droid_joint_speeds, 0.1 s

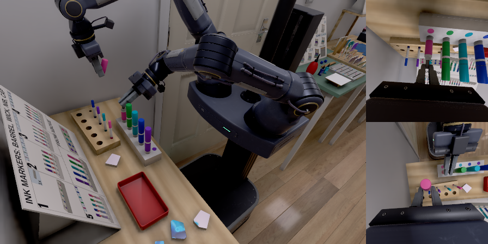R joints -5 37 -17 71 -11 85 -2, 504 -307 220, -24 1 -97, 7 100 0, 19. L joints -32 79 41 89 -121 81 119, 463 -219 125, 82 -6 -57, 6 100 0, 8. Torso joints 530. Base. Camera 760 401 631, -54 -54 -65, -77 62 12

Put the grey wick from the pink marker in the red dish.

[0.00, 0.00, 0.00, 0.00, 0.00, -0.01, 0.00, 1.00, -0.01, -0.39, 0.30, -0.01, 0.32, 0.13, -0.40, 1.00, 0.002, 0.000, 0.000, 0.00]
